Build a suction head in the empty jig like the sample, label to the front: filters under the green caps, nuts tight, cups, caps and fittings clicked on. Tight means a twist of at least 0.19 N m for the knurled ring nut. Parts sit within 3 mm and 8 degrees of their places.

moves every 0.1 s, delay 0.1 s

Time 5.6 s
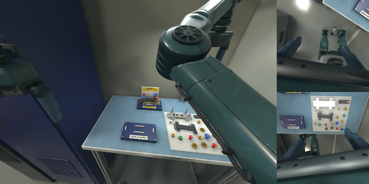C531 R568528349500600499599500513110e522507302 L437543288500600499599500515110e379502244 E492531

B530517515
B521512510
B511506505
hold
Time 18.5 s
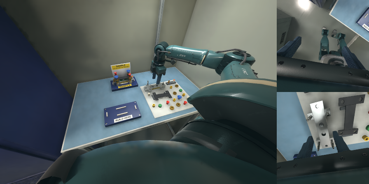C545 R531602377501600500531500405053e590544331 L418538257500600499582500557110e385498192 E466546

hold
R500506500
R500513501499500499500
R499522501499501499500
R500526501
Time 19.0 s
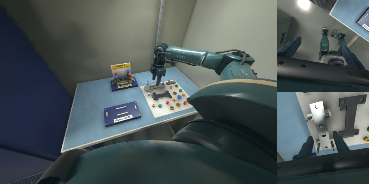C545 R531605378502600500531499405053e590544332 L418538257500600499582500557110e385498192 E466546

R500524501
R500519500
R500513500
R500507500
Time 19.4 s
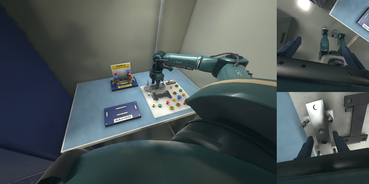C545 R531615378502600499531499405053e589547332 L418538257500600499582500557110e385498191 E466546

R500503500
hold
hold
R500500500500500500460
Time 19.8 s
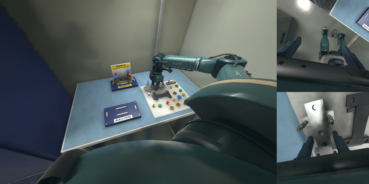C545 R531617378502600499531499405053e588548332 L418538257500600499582500557110e385498191 E466546

R500500500500500500460
R500500500500500500460
R500500500500500500462
hold
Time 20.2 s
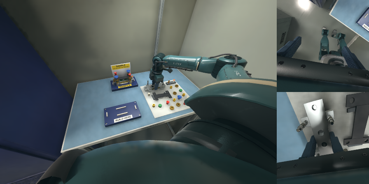C545 R531617378502600499531499405036e588548332 L418538257500600499582500557110e385498191 E466546

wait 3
R500493500
R500485499
R497473497
R492466493
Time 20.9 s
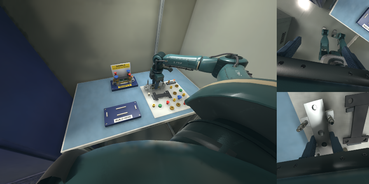C545 R531614377502600499531499405036e589547332 L418538257500600499582500557110e385498191 E466546

R484470485
R476482478
R468494471
R463502465
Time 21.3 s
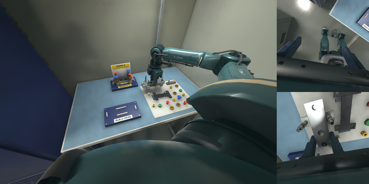C545 R525603371502600500531499405036e588545333 L418538257500600499582500557110e385498191 E466546

R461506462e483504510
R462507462e479505511
R461505462e474507512
R460504461499500501500
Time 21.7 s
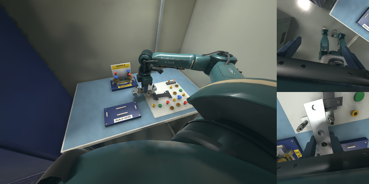C545 R508605356503600501531500405036e580547337 L418538257500600499582500557110e385498191 E466546

R461502463
R462500463
R463498463
R465497466
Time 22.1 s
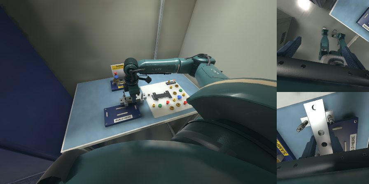C545 R491607339502600500530500405036e566552342 L418538257500600499582500557110e385498191 E466546

R471498472
R478501479
R487504487
R494506494
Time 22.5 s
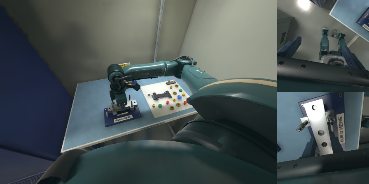C545 R478607327502600501531500405036e551555344 L418538257500600499582500557110e385498191 E466546

R498503498
hold
R500499500
hold
hold
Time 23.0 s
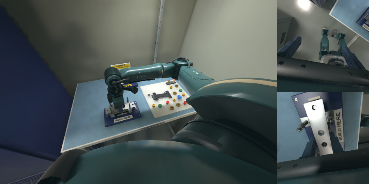C545 R477609325502600501531500405036e549556344 L418538257500600499582500557110e385498191 E466546

hold
hold
R501498499
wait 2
R500499500
hold
R501500500
R502502500
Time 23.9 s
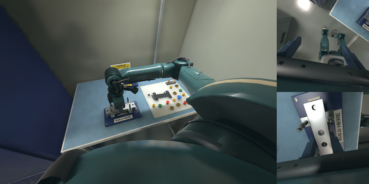C545 R477609325502600501531500405036e549556344 L418538257500600499582500557110e385498191 E466546

R502504500
R501504500
R500504501
R500504501
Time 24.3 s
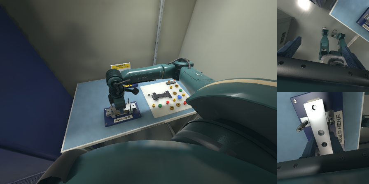C545 R478611325502600501531500405036e550557344 L418538257500600499582500557110e385498191 E466546

R500504500
R500504500
R500503500
hold
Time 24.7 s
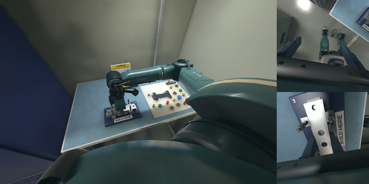C545 R477613325502600501531500405036e550558343 L418538257500600499582500557110e385498192 E466546

hold
R500499500
hold
hold
hold
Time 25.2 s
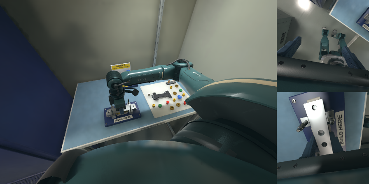C545 R477613325502600501531500405036e550558343 L418538257500600499582500557110e385498191 E466546

R500500500500500500514
hold
hold
hold
hold
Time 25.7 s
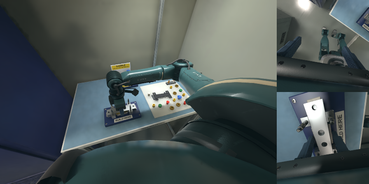C545 R477613325502600501531500405050e550558343 L418538257500600499582500557110e385498191 E466546

R501496500
R501489499
R500475499
R500464500500500500473
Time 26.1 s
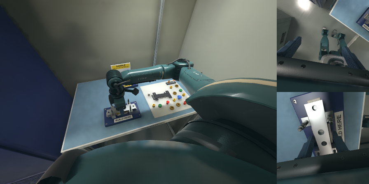C545 R478610325502600501531500405050e550557344 L418538257500600499582500557110e385498191 E466546

R503463502
R508466505
R514476511
R521486517
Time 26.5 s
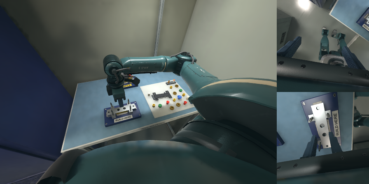C545 R479595326502600501531501405028e551550345 L418538257500600499582500557110e385498192 E466546

R529498523
R534507528
R537513530
R537516530
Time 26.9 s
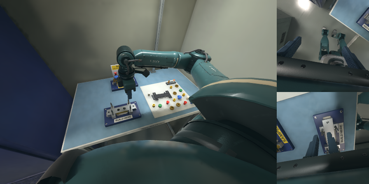C545 R491593336502600501531500405023e565548343 L418538257500600499582500557110e385498191 E466546

R536518530
R535520529
R533520527
R530518524
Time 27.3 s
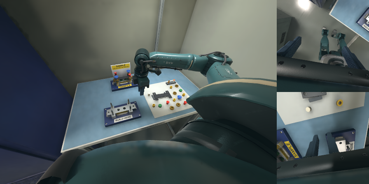C545 R507601349502600500531499405023e581548337 L418538257500600499582500557110e385498191 E466546

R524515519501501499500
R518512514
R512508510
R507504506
